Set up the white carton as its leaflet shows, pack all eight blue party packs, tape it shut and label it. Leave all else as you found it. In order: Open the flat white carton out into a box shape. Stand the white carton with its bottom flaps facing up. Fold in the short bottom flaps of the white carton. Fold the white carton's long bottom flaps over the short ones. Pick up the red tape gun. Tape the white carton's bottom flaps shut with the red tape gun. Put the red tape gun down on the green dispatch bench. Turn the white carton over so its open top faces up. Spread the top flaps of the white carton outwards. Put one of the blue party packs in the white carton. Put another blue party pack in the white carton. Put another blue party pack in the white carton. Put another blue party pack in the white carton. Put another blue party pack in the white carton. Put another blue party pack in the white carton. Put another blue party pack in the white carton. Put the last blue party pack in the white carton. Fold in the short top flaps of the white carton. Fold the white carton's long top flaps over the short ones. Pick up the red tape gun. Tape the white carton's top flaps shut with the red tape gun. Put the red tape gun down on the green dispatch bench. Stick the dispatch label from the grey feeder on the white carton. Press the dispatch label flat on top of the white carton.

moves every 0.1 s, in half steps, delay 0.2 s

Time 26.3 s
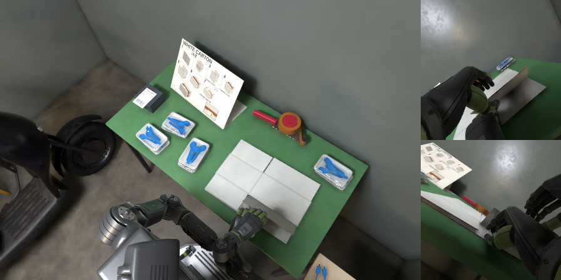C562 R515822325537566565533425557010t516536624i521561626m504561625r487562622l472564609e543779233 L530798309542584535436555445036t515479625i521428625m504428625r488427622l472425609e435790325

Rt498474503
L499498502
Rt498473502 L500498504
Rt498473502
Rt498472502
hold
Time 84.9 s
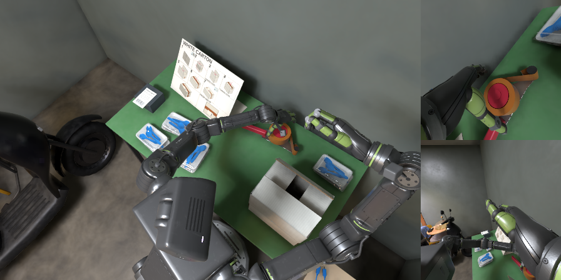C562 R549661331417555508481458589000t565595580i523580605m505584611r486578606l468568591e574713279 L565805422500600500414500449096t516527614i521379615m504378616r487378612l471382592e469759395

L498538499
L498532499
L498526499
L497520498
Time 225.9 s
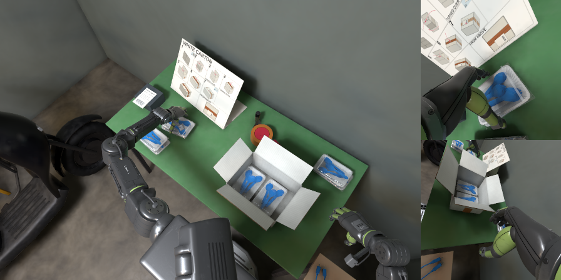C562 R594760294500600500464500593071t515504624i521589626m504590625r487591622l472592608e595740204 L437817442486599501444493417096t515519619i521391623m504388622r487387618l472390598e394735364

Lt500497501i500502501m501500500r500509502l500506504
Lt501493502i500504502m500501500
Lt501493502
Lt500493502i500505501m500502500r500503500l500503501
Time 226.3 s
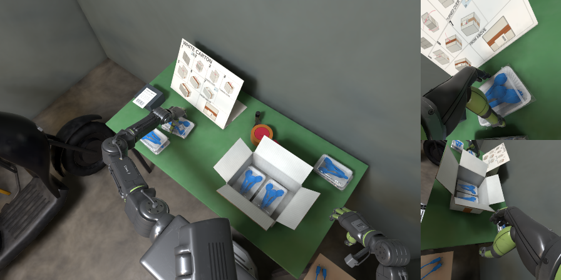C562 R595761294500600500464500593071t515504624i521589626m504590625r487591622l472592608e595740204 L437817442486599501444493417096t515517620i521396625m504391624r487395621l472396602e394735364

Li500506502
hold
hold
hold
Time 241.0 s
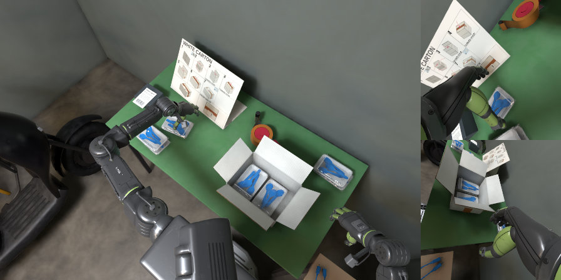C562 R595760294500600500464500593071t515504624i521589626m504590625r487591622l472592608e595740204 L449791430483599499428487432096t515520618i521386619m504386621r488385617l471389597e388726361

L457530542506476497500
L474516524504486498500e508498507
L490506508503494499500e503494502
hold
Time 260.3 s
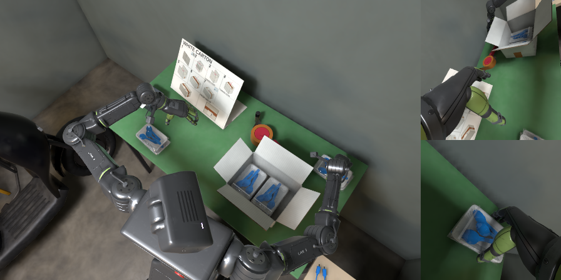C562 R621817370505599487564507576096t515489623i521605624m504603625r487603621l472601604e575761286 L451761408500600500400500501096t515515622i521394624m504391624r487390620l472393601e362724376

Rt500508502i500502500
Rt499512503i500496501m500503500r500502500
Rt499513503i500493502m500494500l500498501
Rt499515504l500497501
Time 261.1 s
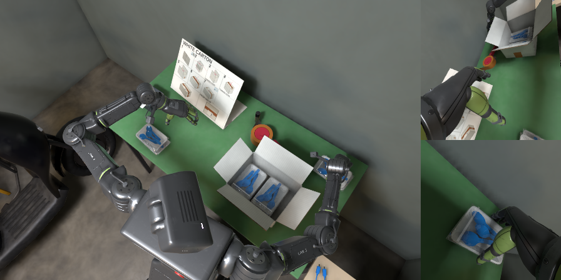C562 R621817370505599487564507576096t514487623i521603625m504599625r487600621l473593608e575761286 L451761408500600500400500501096t515515622i521394624m504391624r487390620l472393601e362724376

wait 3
R499496497
R499482497
R501462498
R501438498
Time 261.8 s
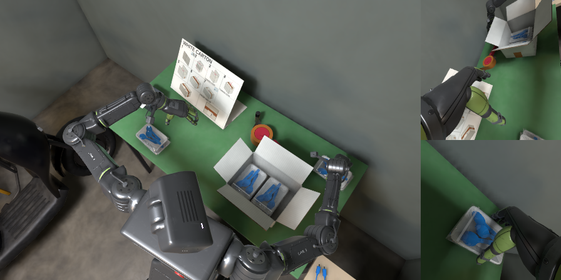C562 R621816370504599487564507576096t515487623i521603625m504599625r487599621l473592608e575761287 L451761408500600500400500501096t515515622i521394624m504391624r487390620l472393601e362724376

R499426497
R499420497
R498424499
R498440499
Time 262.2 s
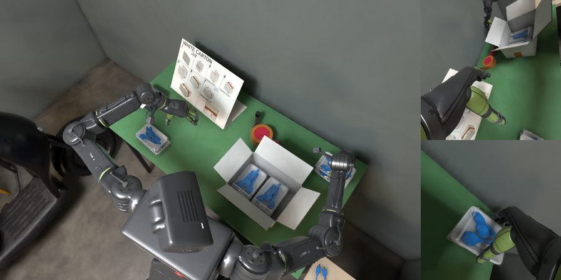C562 R621804370505599487564507576096t515487623i521603625m504599625r487599621l473592608e578758285 L451760408500600500400500501096t515515622i521394624m504391624r487390620l472393601e362724376

R501456498
R501476498t501515504i500498501r500498501e505486503
R499490497500502500500e503490502
hold
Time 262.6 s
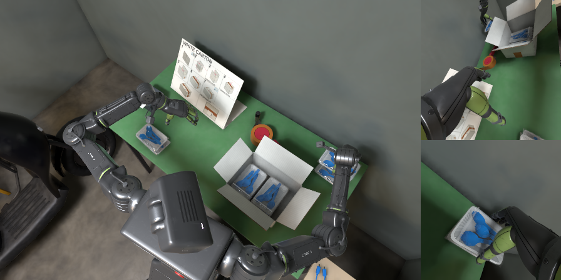C562 R621792370505599487564507576096t515487623i521603625m504599625r487599621l473592608e580753285 L451761408500600500400500501096t515515622i521394624m504391624r487390620l472393601e362724376

R499500497500500500500r500499500
R499496497500498500500
R498474499500490500500
R498446499498480499500
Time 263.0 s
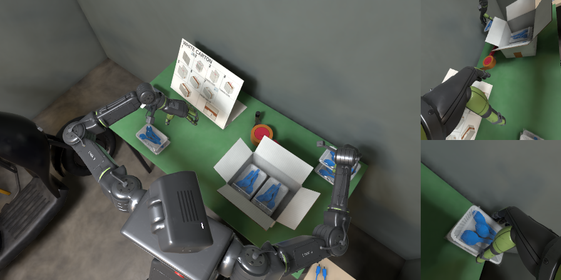C562 R621792370505599487565507576096t516488623i521603625m504600625r487600622l473592608e580752285 L451761408500600500400500501096t515515622i521394624m504391624r487390620l472393601e362724376

R496414495498466499500t499514504
R485394489497456501500
R462392482497446501500
R437404473497440501500
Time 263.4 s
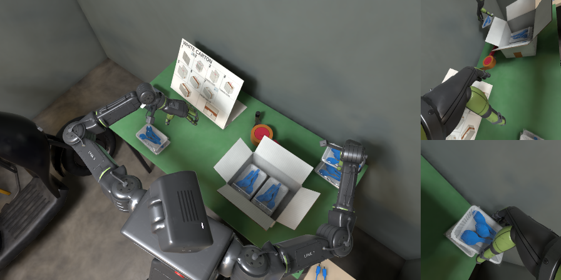C562 R621779370507599487549508587096t516488623i521604625m504600625r487600621l473593608e582748285 L451761408500600500400500501096t515515622i521394624m504391624r487390620l472393601e362724376

R408434463496440500500
R389462456496442500500
R379486450496448502500
R377496449496452502500
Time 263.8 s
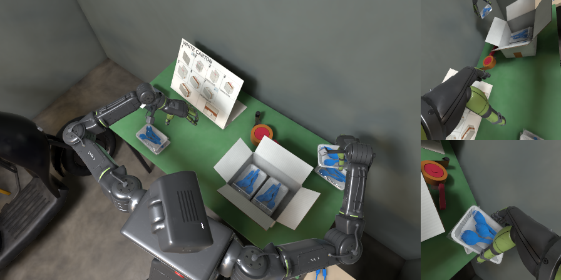C562 R605761364513599490508510599096t515488623i521604625m504600625r487600621l473593608e586742279 L451760408500600500400500501096t515515622i521394624m504391624r487390620l472393601e362724376

R375502448496452502500
R377502449496452502500t498514503m500495501
R374502450495452504500
R376504451495450504500e500504488
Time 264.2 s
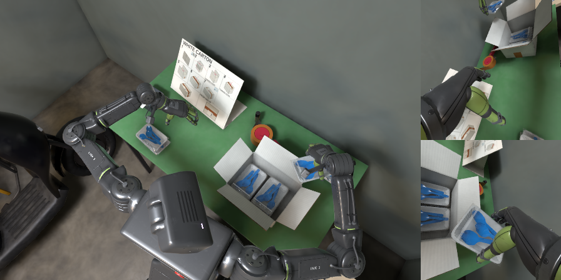C562 R580760354516598493471511595096t515488623i521604625m504600625r487600621l473593608e586744270 L451760408500600500400500501096t515515622i521394624m504391624r487390620l472393601e362724376

R380510451496448502500e499508495
R393520454496450502500
R426550468496458502500
R462574485496470502500
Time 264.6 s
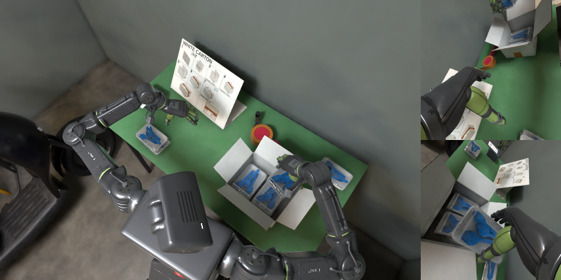C562 R555761344518598498438513577096t514488623i521604625m504600625r487600621l473593608e586746267 L451761408500600500400500501096t515515622i521394624m504391624r487390620l472393601e362724376

R488574493499484502500
R498560496
R499564497t500514503r501497501
R499578497
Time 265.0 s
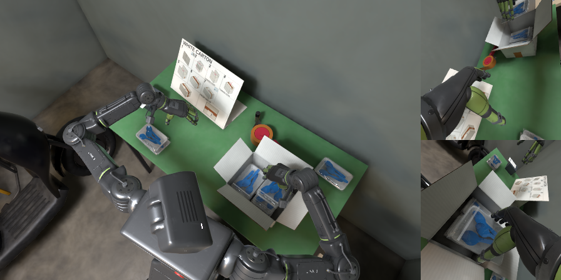C562 R548775341518598499425514564096t514488623i521604625m504600625r487600621l473593608e584752264 L451761408500600500400500501096t515515622i521394624m504391624r487390620l472393601e362725376

R499582497
R499578497r500498500
R498564499
R498548499
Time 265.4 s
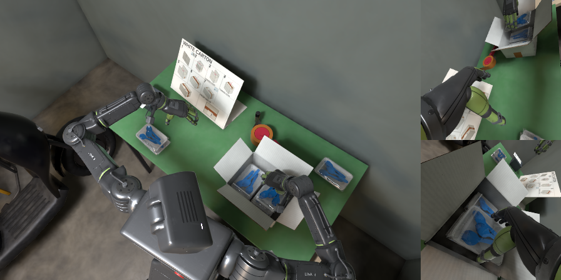C562 R548792341517598499425514564096t515488623i521604625m504600625r488600622l473594608e582757259 L451760408500600500400500501096t515515622i521394624m504391624r487390620l472393601e362725376

R500534500
R501528498
R499526497
R499524497t501510503i500497501m500496500
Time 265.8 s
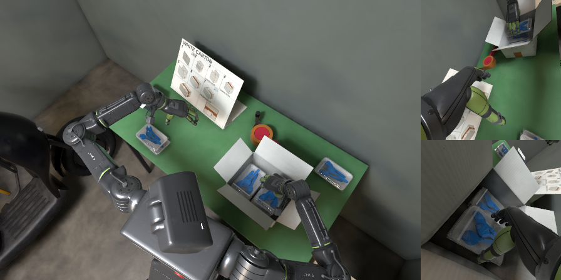C562 R548802341517598499425514564096t515488623i521604625m504600625r487600621l473594607e580760257 L451761408500600500400500501096t515515622i521394624m504391624r487390620l472393601e362725376

R501514498t500503501i500499500m500499500r500499500l500501500
Rt500499500i500501500m500501500r500501500
R499498497t499498499i500504498m500504500r500504500l500503499
Rt500497499i500506497m500506500r500506500l500504498
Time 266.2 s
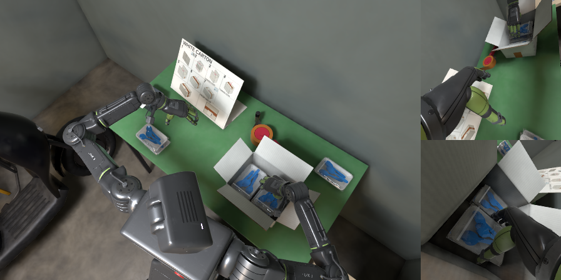C562 R548807341517598499425514564096t515487623i521604625m504600625r487600621l473594607e579762256 L451761408500600500400500501096t515515622i521394624m504391624r487390620l472393601e362725376

Rt500497499i500511495m500507499r500509499l500509495
Ri501513494r500506499
Rt500501500i501505498m500503499
Ri500499500
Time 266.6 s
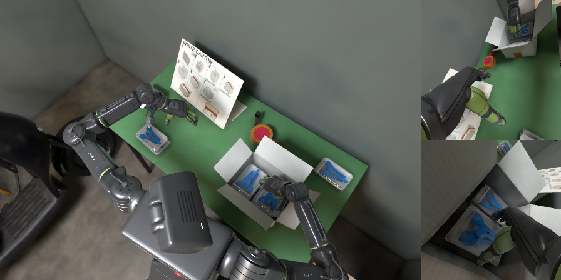C562 R548807341518598499425514564096t515483621i521608623m504607625r487608621l474598605e579762256 L451761408500600500400500501096t515515622i521394624m504391624r487390620l472393601e362725376

Ri500497501l499503498
hold
Rt500501500
hold
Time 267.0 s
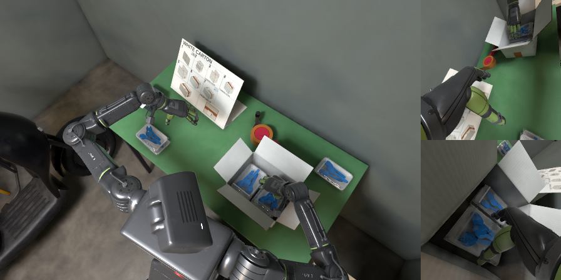C562 R548807341518598499425514564096t515484621i521605624m504609624r487609620l474601604e579762256 L451761408500600500400500501096t515515622i521394624m504391624r487390620l472393601e362725376

hold
hold
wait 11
R498498499498500499500t500501501i500503499m500499500r500499500l498506497
R497494501493500492500
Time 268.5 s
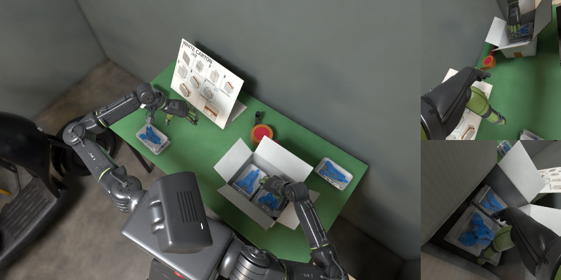C562 R548807341518598499425514564096t515485621i521604625m504609624r487609620l474600604e579762256 L451761408500600500400500501096t515515622i521394624m504391624r487390620l472393601e362725376

R494492503486500485500t500507503i500497501m500495501r500495501l499500500
R492490507485500482500
R494490506488500484500m500490501r500491501l500496502
R499494497493500492500t500504500i500495500m500494500r500494500l500497502
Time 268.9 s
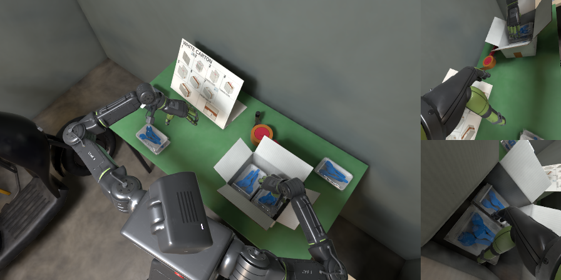C562 R547806342525597492426524563096t515489623i521604625m504606625r487606621l472603603e578763261 L451760408500600500400500501096t515515622i521394624m504391624r487390620l472393601e362725376

R505498491t500505500m500495500r500495500
R512500488t500501500i500499500m500499500r500498500l499500500
R512498488t500506501i500498500m500497500
R508498491t500501500i500499500m500499500r500499500
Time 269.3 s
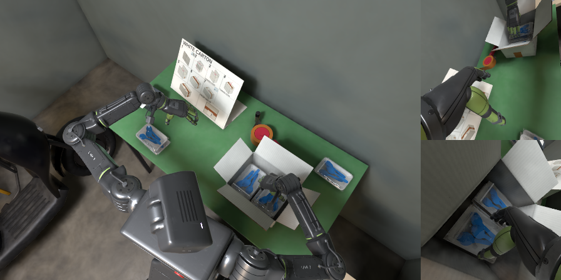C562 R547805341530595488428531562088t515495624i521598625m504599625r487599621l473598606e578763265 L451761408500600500400500501096t515515622i521394624m504391624r487390620l472393601e362725376

hold
hold
hold
R498478499
R497456501
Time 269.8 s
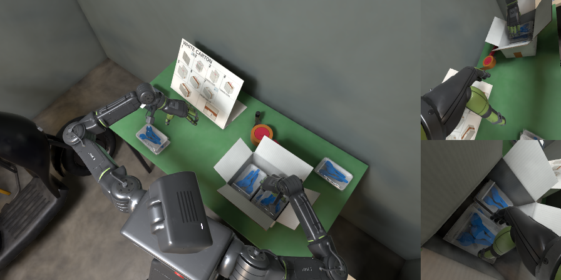C562 R549805340530595488428530562086t515497624i521597625m504597625r487598621l472598606e579762263 L451761408500600500400500501096t515515622i521394624m504391624r487390620l472393601e362725376

R497438501
R498432499
R501420498
R501412498
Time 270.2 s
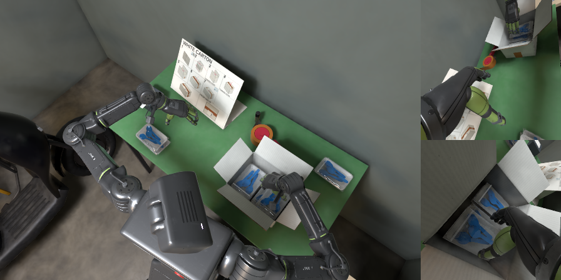C562 R548797340530595489428530562086t515497624i521597625m504597625r487598621l472598606e580760266 L451761408500600500400500501096t515515622i521394624m504391624r487390620l472393601e362725376

R499424497498500499500
R501444498501502498500t500494500i500505500m500506500r500506500l500504498
R516464505510508499500t500485495i500516494m500517495r500517496l500512492
R536476510520520498500t500484494i500515494m500516496
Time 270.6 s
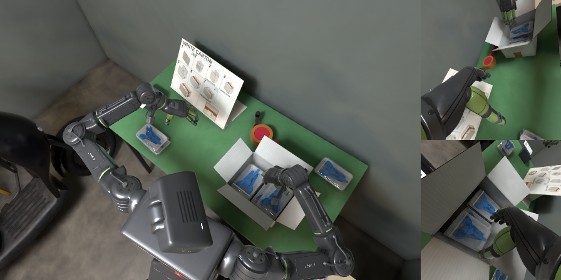C562 R548780340530595488428530562086t515497624i521597625m504597625r487598621l472598606e583754271 L451761408500600500400500501096t515515622i521394624m504391624r487390620l472393601e362725376

R555478516532532498500i500510495l500509494
R570474523539540497500i501505497
R580474526540546498500i501504497l500502499
R585474529541550501500i500504497
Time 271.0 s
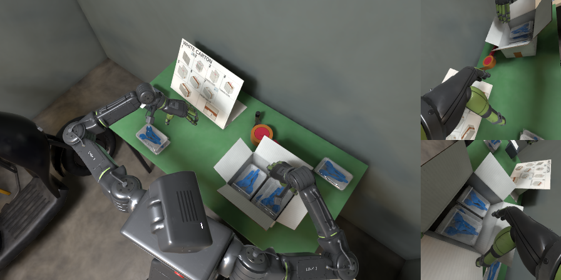C562 R555774343530595497438522575096t515481619i520610623m504614621r487614618l472610598e584751265 L451761408500600500400500501096t515515622i521394624m504391624r487390620l472393601e362725376

R582482530537552503500i500504497
R581492531532554505500i500504497
R585504533525556508500i500504497
R588518535521560512500i500504497
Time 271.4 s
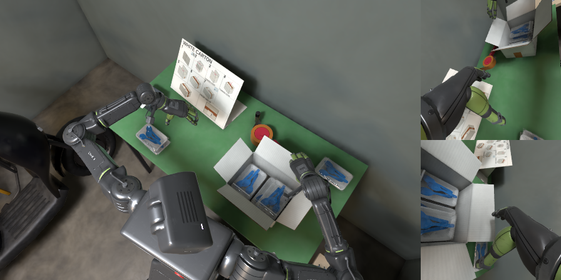C562 R573769350532594513470497595096t515479618i521610622m504614621r487615617l472612597e584750253 L451760408500600500400500501096t515515622i521394624m504391624r487390620l472393601e362725376

R593538538516562516500i500504497
R597558540509564519500i501504497
R597574540500560521500i501504497
R594582541491554523500i501504497
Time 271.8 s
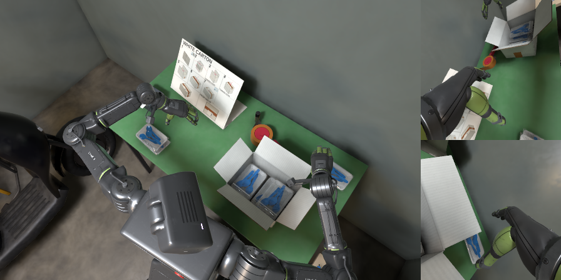C562 R592773358530594514515481597096t515479618i520610622m504614621r487615617l472612597e581757256 L451761408500600500400500501096t515515622i521394624m504391624r487390620l472393601e362725376

R588580540483546525500i500504497
R581574536480536523500i500504497
R561556526481524517500i500504497
R541538517486514513500i500504497
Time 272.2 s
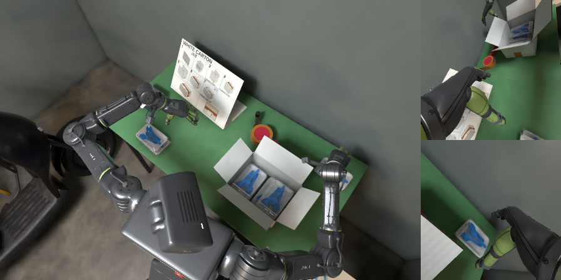C562 R612790366516599499555492583096t515479618i521610622m504614621r487615617l472612597e577763273 L451761408500600500400500501096t515515622i521394624m504391624r487390620l472393601e362725376

R518518508492506507500i500504497
Ri500504497
R498496499i500503497
hold
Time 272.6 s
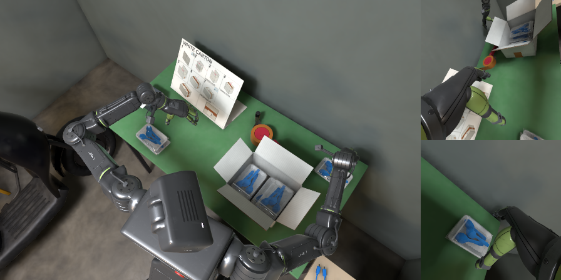C562 R621800370504599487565507576096t515479618i521610622m504614621r487615617l472612597e575760287 L451761408500600500400500501096t515515622i521394624m504391624r487390620l472393601e362724376

hold
hold
R498498499i500501500
R497498501
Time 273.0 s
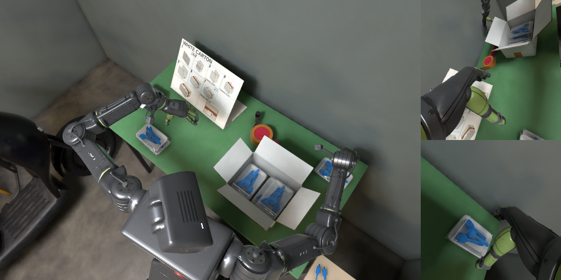C562 R621800370505599487565507576096t515479618i521613620m504614621r487615617l472612597e575760287 L451760408500600500400500501096t515515622i521394624m504391624r487390620l472393601e362724376

hold
hold
hold
Re506492497
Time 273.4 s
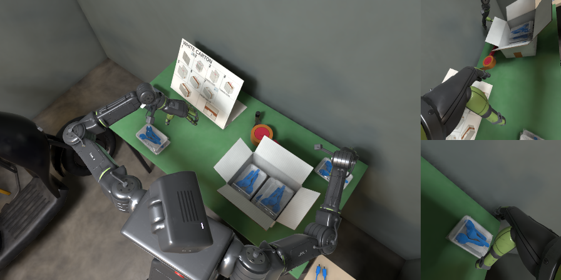C562 R621800370505599487565507576096t515479618i521614620m504614621r487615617l472612597e575760288 L451761408500600500400500501096t515515622i521394624m504391624r487390620l472393601e362724376

Re517478491
R499498497e521468487
R499498497e522464490
R498500496e521462492
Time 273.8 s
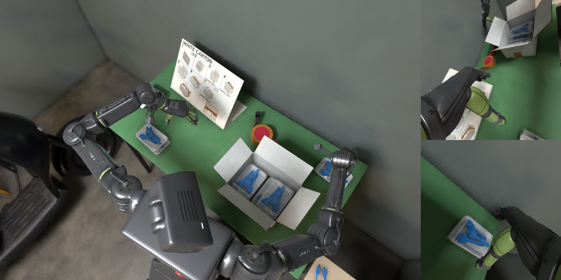C562 R621800370505599487565507576096t515479618i521614620m504614621r487615617l472612597e577758287 L451761408500600500400500501096t515515622i521394624m504391624r487390620l472393601e362725376

Re518462492
R499498497501500503500e516462496
Re515462497
R500498496e514462499
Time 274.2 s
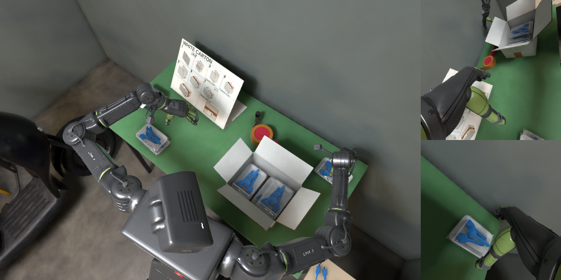C562 R621800370505599487565507576096t515479618i521614620m504614621r487615617l472612597e582750284 L451760408500600500400500501096t515515622i521394624m504391624r487390620l472393601e362724376

R498498496e512462503
Re510462503
R498500499e508464507
R499500497e507466508
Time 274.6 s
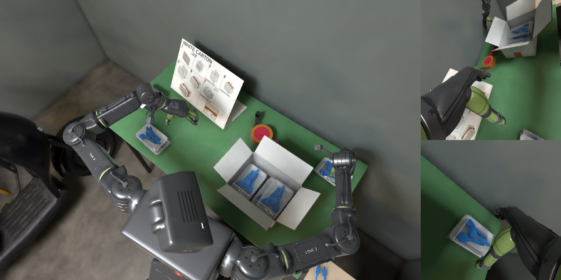C562 R621800370505599487565507576096t515479618i521614620m504614621r487615617l472612597e585742283 L451760408500600500400500501096t515515622i521394624m504391624r487390620l472393601e362725376

Re506462506
Re505462512
R498498496e502470508
Re500484507
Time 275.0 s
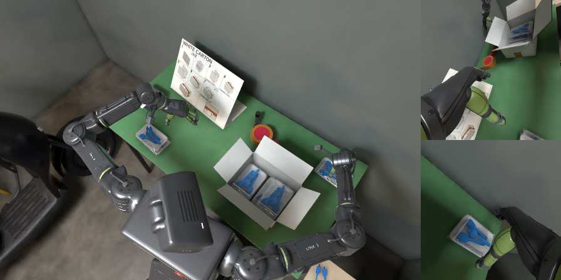C562 R621800370505599487565506576096t515479618i521614620m504614621r487615617l472612597e586734284 L451761408500600500400500501096t515515622i521394624m504391624r487390620l472393601e362725376

hold
R499498497
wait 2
R501522494500504500500
R505548491500506500500
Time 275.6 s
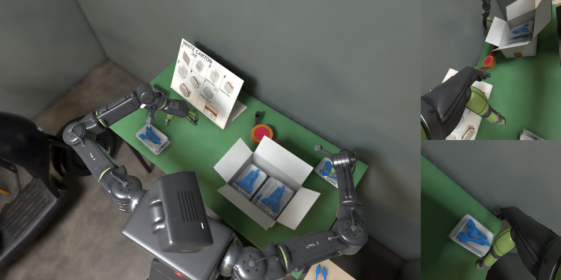C562 R621800370505599487565506576096t515479618i521614620m504614621r487615617l472612597e587730285 L451761408500600500400500501096t515515622i521394624m504391624r487390620l472393601e362724376

R506568490499506502500
R505570491500506500500
R501564494
R500552496
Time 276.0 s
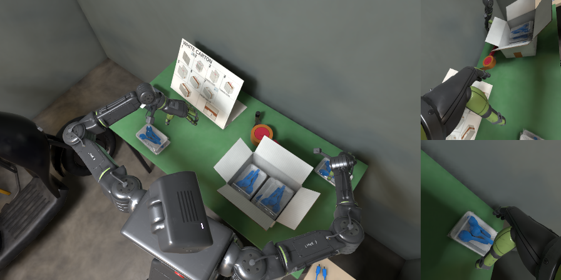C562 R622811369504599487568507573096t515479618i521614620m504614621r487615617l472612597e585736287 L451760408500600500400500501096t515515622i521394624m504391624r487390620l472393601e362724376

R499536497
R499522497
R498510499
R498502499
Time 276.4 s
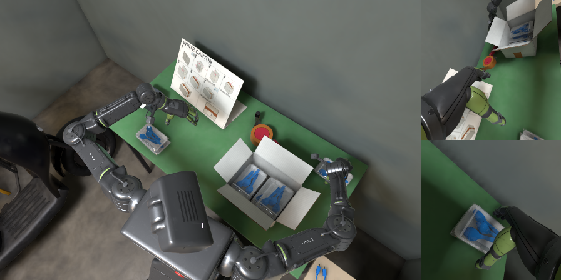C562 R622821368504599487568507573096t515479618i521614620m504614621r487615617l472612597e583741289 L451761408500600500400500501096t515515622i521394624m504391624r487390620l472393601e362724376

hold
Rt500505503i500494503m500494503r500494503l500494504
hold
Rt500505503i500495503
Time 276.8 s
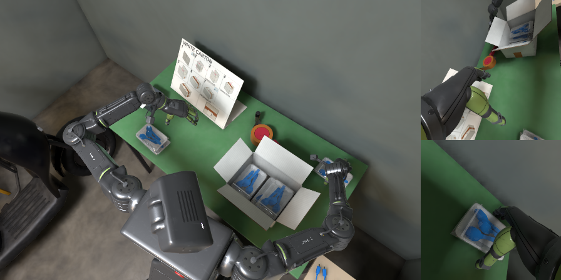C562 R622823368504599487568507573096t515479618i521614620m504614621r487615618l472612597e583741289 L451761408500600500400500501096t515515622i521394624m504391624r487390620l472393601e362724376

Rt500503501i500499500m500499500
Rt500507502i500497501m500499500
Rt500501500i500499500
Rt500504501i500498501m500498501
Rt500505501i500497501
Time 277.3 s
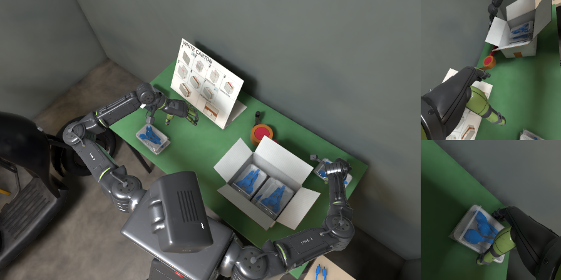C562 R622823368504599487568507573096t515488622i521607623m504608624r488609620l472606601e583741289 L451761408500600500400500501096t515515622i521394624m504391624r487390620l472393601e362724376

Rr500494501l500496503
Ri500497501m500499500
Rt500505502i500492503m500493501r500493501l500495503
Rt500509503i500491503r500498501l500494503
Rt500511504i500491503m500493501l500494503
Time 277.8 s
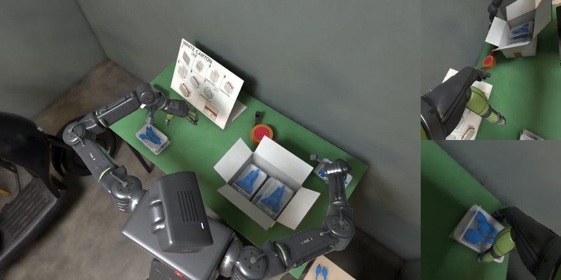C562 R622822368504599487568507573096t515490623i521606623m504606625r488605621l472603603e583741289 L451761408500600500400500501096t515515622i521394624m504391624r487390620l472393601e362724376

Ri500493502m500497500
Ri500494502
Rt501511503
hold
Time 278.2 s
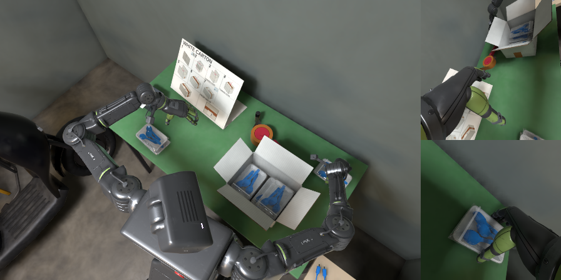C562 R622822368504599487568507573096t515489623i521604625m504603625r488603622l472596606e583741289 L451760408500600500400500501096t515515622i521394624m504391624r487390620l472393601e362724376

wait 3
R499498497
R499484497
R499464497e508476493
R499440497
R499426497
